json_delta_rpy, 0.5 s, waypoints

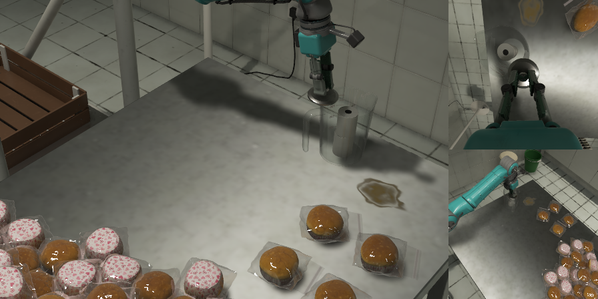R 1136 91 198, 22 3 -98, 10 -100 -1, 19. Camera 1850 -1048 1093, -51 59 -63, 75 66 0

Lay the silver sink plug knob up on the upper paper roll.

{"arm": {"position": {"x": 37.6, "y": 48.3, "z": -8.8}, "rotation": {"roll": -0.2, "pitch": -3.0, "yaw": 3.3}, "grip": 0.09}}
